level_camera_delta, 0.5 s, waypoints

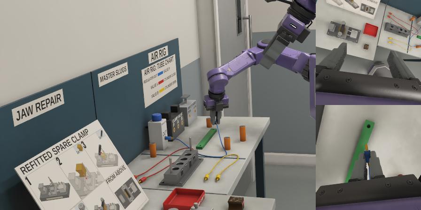R 198 578 2034, -6 94 33, 98 -1 18, 12. L 265 199 1250, -57 79 23, 27 -9 96, 94. Base. Camera 653, -2 23 97, 100 8 0

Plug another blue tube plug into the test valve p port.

R412503495499413501488 L500500500 B500500500
